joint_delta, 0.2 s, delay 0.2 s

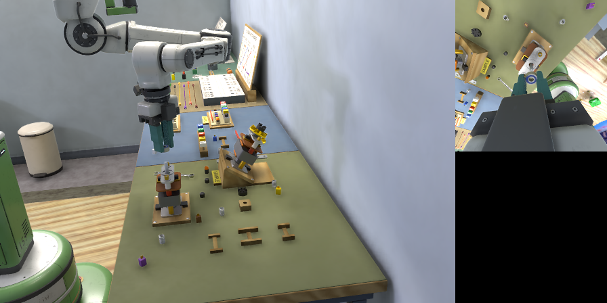R joints -8 79 90 125 -81 -97 -72, 527 -265 198, 1 1 -100, -70 -71 -1, 24. Torso joints 439. Base. Camera 606 -1280 608, 8 91 -40, 99 -11 -6

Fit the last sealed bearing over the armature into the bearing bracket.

R487471534496539519515476 B500500500
